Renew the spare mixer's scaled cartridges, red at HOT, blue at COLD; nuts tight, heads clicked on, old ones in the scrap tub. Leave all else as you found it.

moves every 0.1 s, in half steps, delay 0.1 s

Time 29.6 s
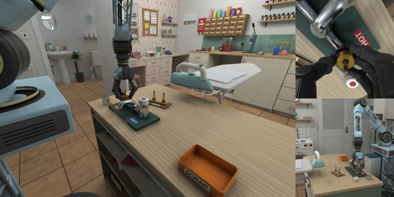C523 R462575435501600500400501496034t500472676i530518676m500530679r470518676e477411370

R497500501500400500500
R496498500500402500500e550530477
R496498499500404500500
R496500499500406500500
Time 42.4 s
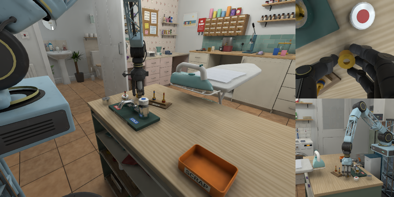C523 R480586463499600500484500599034t500474676i530518676m500531679r470518676e473424395

R498514499501500498500
hold
Rm500485496r500501500
Rt500509497m500486496
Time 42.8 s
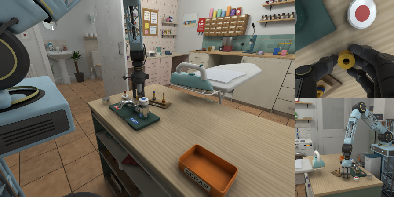C523 R480588463500600500484500599034t500473676i530519676m500531679r470518676e472425396

R500500500500500500500t500507498m500489497
R500502500t500503499m500496499
Rt500499500m500500501
R500502500i500501500m500501500
R500498500t500499500i500502500r500501500
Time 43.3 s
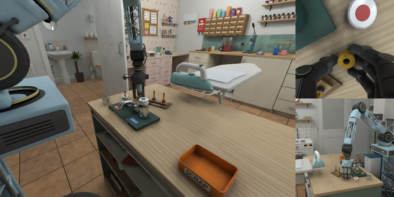C523 R480588463500600500484500599036t500473676i530519676m500532679r470518676e472425396

R500482500t500499500i500502500m500500499
R499460497500502500500t500497500i500503500m500502500r500503500
R495438491500514500500t500493500i500508501m500506500r500509501
R490424483502530501500t500491499i500513501m500508499r500514501
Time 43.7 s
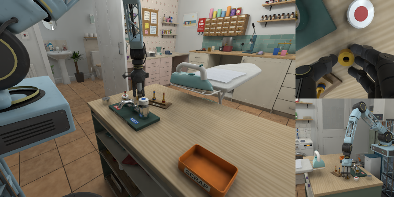C523 R480585463500600500484500599039t500471676i530521676m500533679r470520676e471423394

R483410472503550499500t500489499i500515501m500509499r500516501
R477404461504564500500t500489499i500514500m500510499r500515501
R475414460504564501500i500510501m500507500r500511501
R478434463502556501500t500495500m500503500
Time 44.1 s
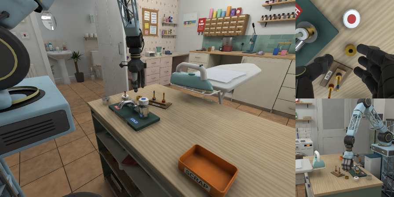C523 R476564457501600503524497597063t500458676i530539678m500545678r470538678e457405381

R475462460500552500500m500499500
R464484449501550498500
R459498436503550499500i500501500m500497500e454470471
R458502432503548499500
